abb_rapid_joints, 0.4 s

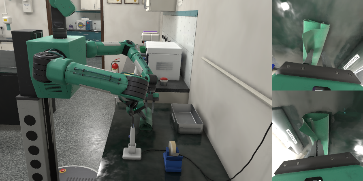R joints 82 10 -117 109 31 -63 27, 512 91 805, 53 29 -79, -83 -1 -56, 2. L joints 89 44 -116 104 93 -50 -34, 549 169 813, -1 -29 -96, 100 0 -1, 30. Torso joints 629. Base. Camera 495 -1203 1421, -3 95 -32, 100 4 3
T_ROB_R: MoveAbsJ [82.0,10.1,-116.7,108.7,30.5,-62.8,26.5], vmax, fine, tool0;
T_ROB_R: g_MoveTo 1.8;
T_ROB_L: MoveAbsJ [88.9,43.7,-115.5,103.6,93.1,-50.2,-33.8], vmax, fine, tool0;
T_ROB_L: g_MoveTo 29.7;
Set_torso [629.0];
Set_base [0.0,0.0,0.0];

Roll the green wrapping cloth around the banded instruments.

T_ROB_R: MoveAbsJ [81.9,10.0,-116.8,108.1,31.1,-62.4,26.2], vmax, fine, tool0;
T_ROB_R: g_MoveTo 0.0;
T_ROB_L: MoveAbsJ [88.5,43.6,-115.5,103.3,93.0,-50.0,-34.1], vmax, fine, tool0;
T_ROB_L: g_MoveTo 29.8;
Set_base [-0.1,0.0,0.0];
